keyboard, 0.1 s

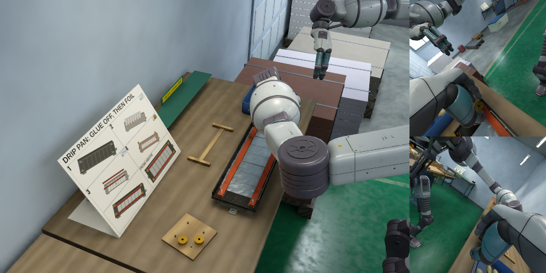R 453 773 1333, -6 96 -27, -22 -28 -93, 35, tips 21 31 153, 29 85 155, 6 86 155. L 304 886 1154, 0 100 0, -72 0 -70, 33, tips 22 -31 154, 30 -85 155, 6 -84 155. Base. Camera 962, 0 64 77, 100 0 0

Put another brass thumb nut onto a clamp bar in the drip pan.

R> x1 L> a1 r2 s2
